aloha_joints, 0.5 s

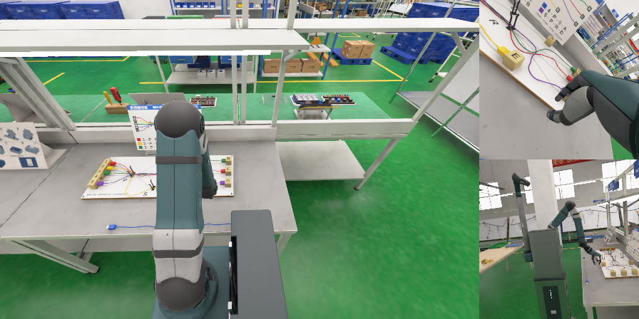R joints 91 37 137 -31 -1, 65 -426 932, -1 -1 -100, -1 -100 1, 14, tips 15 27 124, 15 67 126, 7 43 73. Torso joints 756. Base. Head -92 46. Camera -62 92 1709, -2 -70 -72, -100 3 0
[1.593, 0.646, 2.384, -0.542, -0.009, 0.14, 0.015, 0.027, 0.124, 0.015, 0.067, 0.126, 0.007, 0.043, 0.073, 0.756, 0.000, 0.000, 0.000, -1.600, 0.798]

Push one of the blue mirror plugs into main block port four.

[1.574, 0.587, 2.537, -0.492, -0.006, 0.14, 0.016, 0.027, 0.124, 0.015, 0.066, 0.126, 0.007, 0.043, 0.074, 0.756, 0.000, 0.000, 0.000, -1.598, 0.798]
